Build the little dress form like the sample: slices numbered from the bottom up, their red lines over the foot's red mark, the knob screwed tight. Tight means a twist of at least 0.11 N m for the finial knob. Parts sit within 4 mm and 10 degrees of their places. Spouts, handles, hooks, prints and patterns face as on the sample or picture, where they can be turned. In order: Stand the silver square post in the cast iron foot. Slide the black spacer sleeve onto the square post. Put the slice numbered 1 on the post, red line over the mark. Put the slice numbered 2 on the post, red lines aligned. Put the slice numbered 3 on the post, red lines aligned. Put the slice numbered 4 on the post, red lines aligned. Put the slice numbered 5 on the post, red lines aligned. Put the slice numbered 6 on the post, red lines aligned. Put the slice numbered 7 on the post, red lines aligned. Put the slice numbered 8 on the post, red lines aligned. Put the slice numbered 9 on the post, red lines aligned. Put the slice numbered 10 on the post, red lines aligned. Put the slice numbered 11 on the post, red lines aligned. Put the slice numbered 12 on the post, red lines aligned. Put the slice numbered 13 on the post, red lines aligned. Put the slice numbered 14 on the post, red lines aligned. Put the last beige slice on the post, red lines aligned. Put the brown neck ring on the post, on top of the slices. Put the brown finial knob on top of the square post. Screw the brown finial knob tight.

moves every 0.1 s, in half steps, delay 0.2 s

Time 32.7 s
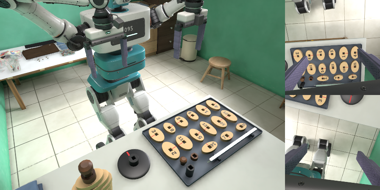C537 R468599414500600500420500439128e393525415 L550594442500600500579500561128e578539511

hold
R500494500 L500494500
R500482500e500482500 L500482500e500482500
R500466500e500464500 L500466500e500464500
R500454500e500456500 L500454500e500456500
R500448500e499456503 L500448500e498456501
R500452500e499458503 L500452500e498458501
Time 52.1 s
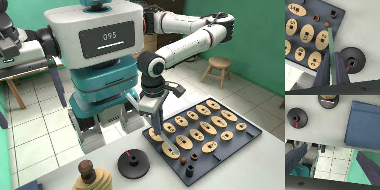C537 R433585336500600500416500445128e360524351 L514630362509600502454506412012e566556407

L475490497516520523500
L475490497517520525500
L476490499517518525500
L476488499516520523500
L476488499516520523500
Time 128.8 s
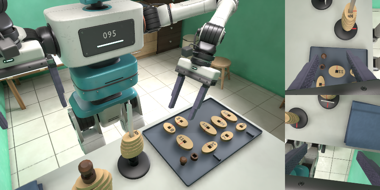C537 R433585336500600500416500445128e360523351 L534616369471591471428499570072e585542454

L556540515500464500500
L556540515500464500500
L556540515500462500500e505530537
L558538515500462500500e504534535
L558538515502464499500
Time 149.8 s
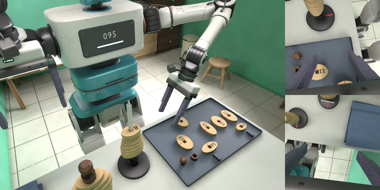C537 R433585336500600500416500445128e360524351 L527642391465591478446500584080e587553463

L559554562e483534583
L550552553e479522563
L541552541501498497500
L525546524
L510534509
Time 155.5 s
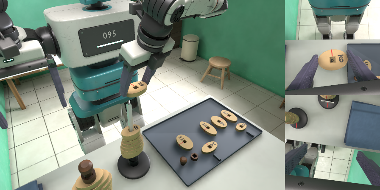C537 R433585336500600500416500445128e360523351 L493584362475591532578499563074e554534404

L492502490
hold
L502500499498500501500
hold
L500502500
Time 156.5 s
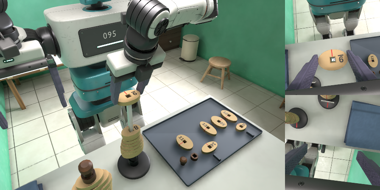C537 R433585336500600500416500445128e360523351 L490589358478591534584500555074e546536397

L500560500
L500578500
L500590500e511538495
L500586500
L500572500
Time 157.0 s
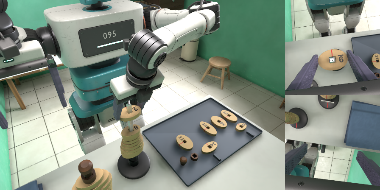C537 R433585336500600500416500445128e360523351 L490606358478591534584500555074e548544396

L500548500
L500528500500498500510
L500514500500500500509
L500504500500500500500
hold
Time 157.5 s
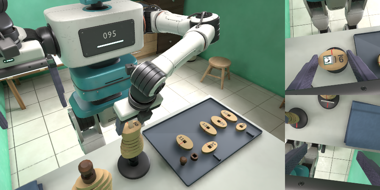C537 R433585336500600500416500445128e360523351 L490621358477591534583500555074e550552395

hold
hold
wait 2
L507490486
L519480473
L539470464
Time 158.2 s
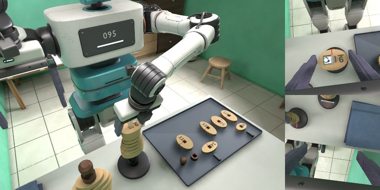C537 R433585336500600500416500445128e360523351 L490621358478591534583500555083e550553395

L560470466
L578488500
L587508537499500498482e570496549
L591518557e579496560
L588518560e575502564
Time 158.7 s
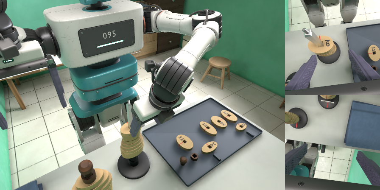C537 R433585336500600500416500445128e360523351 L505615353477591534583500555083e552551396

L588520560e567504565
L588522560e562508569
L588524559e553508569
L588528559
L588532559
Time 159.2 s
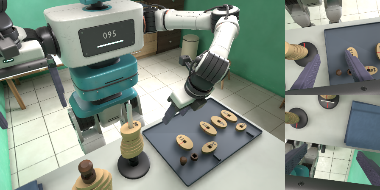C537 R433585336500600500416500445128e360523351 L530621370478592533583500555065e572552415

L585534558
L582540557
L582544555e525514563
L582548555e520514557
L581550553e516520554
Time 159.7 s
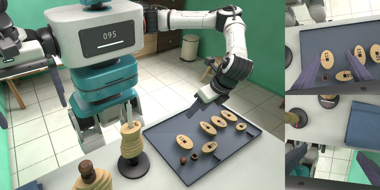C537 R433585336500600500416500445128e360524351 L553631387478591534583500555065e583556435

L578556552e512520549
L578558552
L577556550
L576558551
L567560546
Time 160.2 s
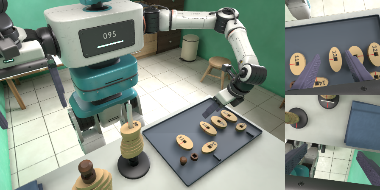C537 R433585336500600500416500445128e360524351 L575646402477591534583500555065e587562449

L555558538
L535548522
L515536509
L503520501
hold
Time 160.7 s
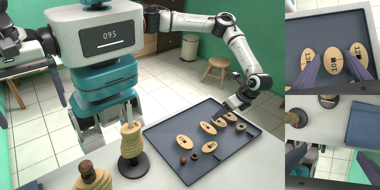C537 R433585336500600500416500445128e360523351 L590661411477591534583500555065e588568455

hold
L500500500
L500502500
L499506498500502500500
L498512494
L498520496
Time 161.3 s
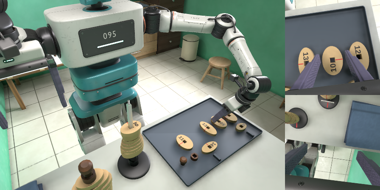C537 R433585336500600500416500445128e360523351 L590663412478591534583500555065e587569455

L499522498
L500520500
L500516500
L500510500
hold
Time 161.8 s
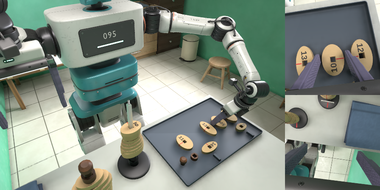C537 R433585336500600500416500445128e360523351 L590668411478591534584500554065e587572452

hold
L500498500500502500460
L500498500500502500460
L500500500500500500460
hold
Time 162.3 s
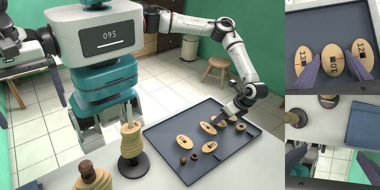C537 R433585336500600500416500445128e360523351 L590669411479591534584500554065e587572452

hold
L500500500500500500490
L500498500500500500490
L500484500500500500490
L497466499500498500500e503478507
L481444491500492500500
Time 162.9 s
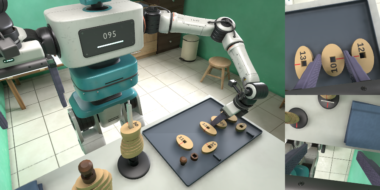C537 R433585336500600500416500445128e360523351 L590668411478591534584500554057e587571453

L463430483501484502500
L443426472501474502500
L428432463501468502500
L422436459501466502500
L423436461501466502500
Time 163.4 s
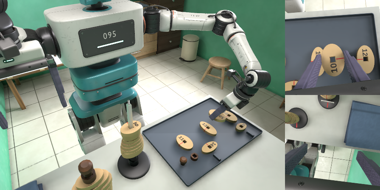C537 R433585336500600500416500445128e360523351 L582653407474592531577500564057e588565456

L422434459501466502500e499476498
L422436459501464502500e498470490
L422436459501464502500
L424436458500464500500
L424436458498464501500
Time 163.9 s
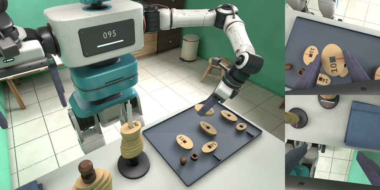C537 R433585336500600500416500445128e360523351 L560635395466591521552500585057e588559455

L424436458499464503500
L425436460501464502500
L426436459501462502500e491464480
L426438459501462502500
L426438459500464500500
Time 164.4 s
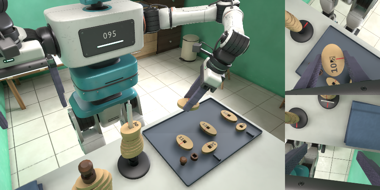C537 R433585336500600500416500445128e360523351 L539617384461592508520500598057e586552450

L428438459498464501500
L429438460499462503500
L429438460501462502500
L429440460500464500500e470444465
L428442459498464501500e464440465
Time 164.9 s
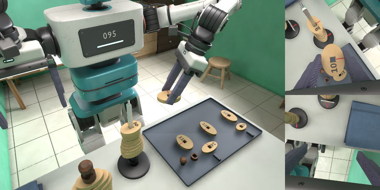C537 R433585336500600500416500445128e360523351 L519600372460591494485500599057e582541442

L426446459498464501500e458444463
L423464456499468503500e453452455
L421484457499476503500e449460450
L438498465500484500500
L460502478498490501500
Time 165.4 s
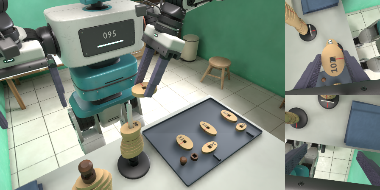C537 R433585336500600500416500445128e360523351 L499585361464592481453500588057e571526431

L483502490
hold
hold
hold
L501510497502498499500
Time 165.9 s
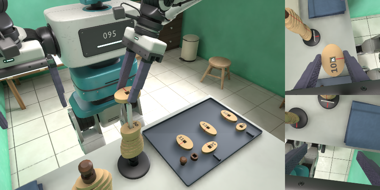C537 R433585336500600500416500445128e360523351 L489585355466591478446500584057e565522424

L501522497
L501530497500498500500
L502534499
L501540502
L500550500
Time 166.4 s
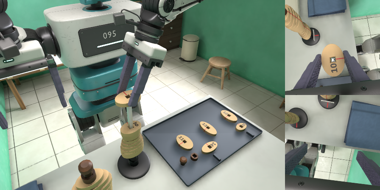C537 R433585336500600500416500445128e360523351 L489591355466591478445500583057e565524423

L500570500
L500582500e501522482
L500578500
L500564500
L500544500
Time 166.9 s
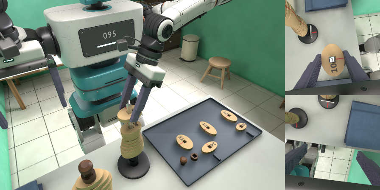C537 R433585336500600500416500445128e360523351 L489606355466591478445500583057e566528420

L500526500500500500510
L500512500500500500509
hold
hold
hold
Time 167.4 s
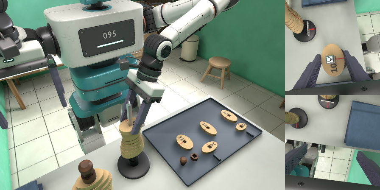C537 R433585336500600500416500445128e360523351 L489617355466591478445500583067e566532417

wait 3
L512492508
L527482517
L548476527500496500500
L566478537500490500500
L569508534500480500500e535496568
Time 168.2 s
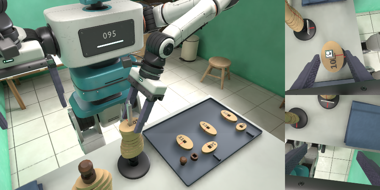C537 R433585336500600500416500445128e360523351 L492615357466591478445500583066e568532420

L563540526500470500500
L559556521502466499500
L556558520502464499500
L553556519500464500500
L551554518500464500500e519526525
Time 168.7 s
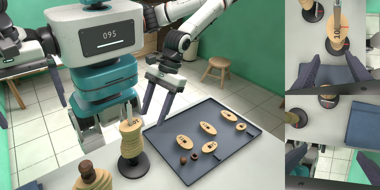C537 R433585336500600500416500445128e360523351 L509620365471591471428500569066e577532436

L548550517501464497500e521538519
L543546514501464497500e523550519
L540540512500462500500e521552519
L537536510500462500500
L534532509500464500500
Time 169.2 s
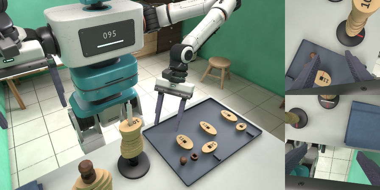C537 R433585336500600500416500445128e360523351 L523635370483591463409500541066e583541443

L530530509500464500500
L528528510499464498500
L527526508499464498500
L527526508500462500500
L528526510500462500500e501520493
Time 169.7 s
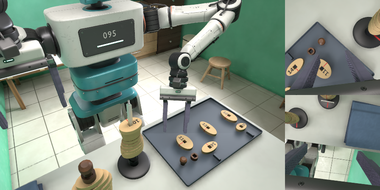C537 R433585336500600500416500445128e360523351 L532644373497591459400500507066e585551445

L528526510500464500500
L526528511500464500500
L526526511500464500500
L526526511502464499500
L524532510500468500500e496522484
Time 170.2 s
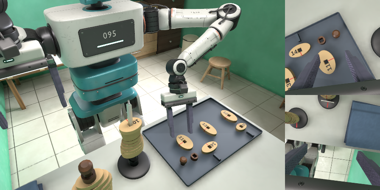C537 R433585336500600500416500445128e360523351 L539651375511591461404500471066e586558444

L521536509500474500500
L514536507500484500500
L505530502500494500500
L501518502
hold
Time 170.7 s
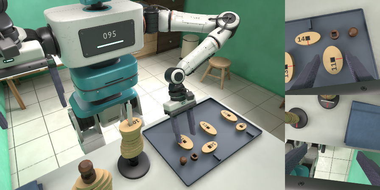C537 R433585336500600500416500445128e360523351 L545660378521591465415500447066e585565441

hold
L500500500
L500502500
L500512500
L502522499
L502528499500502500500
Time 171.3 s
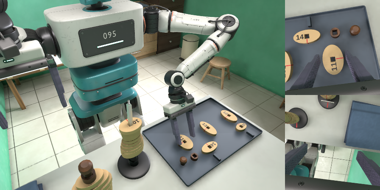C537 R433585336500600500416500445128e360523351 L545663378521591466415500447066e585567441

L500526500
L498516501
L500504500
hold
L500500500500500500460
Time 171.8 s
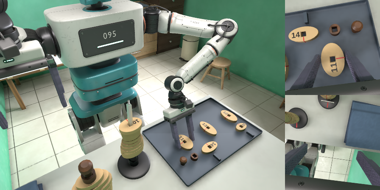C537 R433585336500600500416500445128e360523351 L545669378521591466415500447066e585571440

L500500500500500500460
L500500500500500500460
L500500500500500500460
L500496500500500500490
L500484500500500500490e498486496
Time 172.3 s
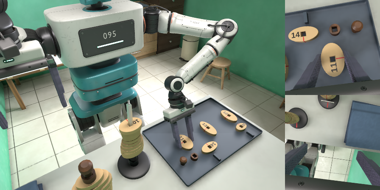C537 R433585336500600500416500445128e360523351 L545669378521591465415500447058e585571440

L501466497500500500490
L500442494500508500500
L499420487500516500500
L498412479500524500500e503436523
L497412471500532500500e499434522
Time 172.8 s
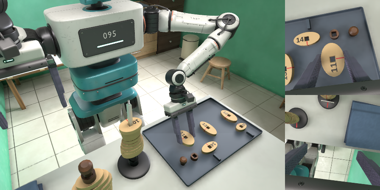C537 R433585336500600500416500445128e360523351 L546659377520591464413500451058e585565441

L496414469500536500500e499440529
L497414471500536500500
L495414472500536500500
L490418472500536500500
L485422474500536500500
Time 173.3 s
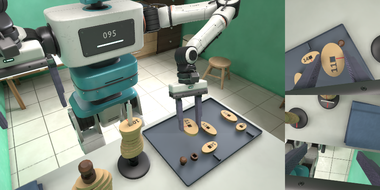C537 R433585336500600500416500445128e360523351 L545634370508591460402500480058e586549449

L480426478500536500500
L473430483500536500500e488470498
L465434484500536500500
L460438487500536500500
L455444491500534500500
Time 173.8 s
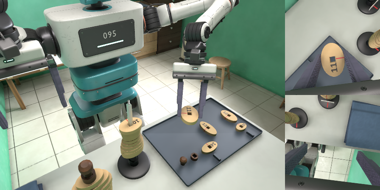C537 R433585336500600500416500445128e360523351 L539613363494591460401500515058e584540453

L447448492500534500500
L441452494500536500500
L438456496500536500500
L435458499500536500500
L433458500500536500500e482478467
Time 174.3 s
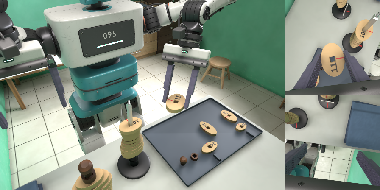C537 R433585336500600500416500445128e360523351 L525598361481591464412500547058e581535447

L433460500500536500500
L430460499501534502500
L428464493501534502500
L421478483500530500500
L419494478500522500500
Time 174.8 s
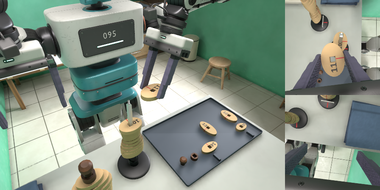C537 R433585336500600500416500445128e360523351 L506587361470592473433500574058e576529437

L437502479498514501500
L461504484498508501500
L482502493499504503500
hold
hold
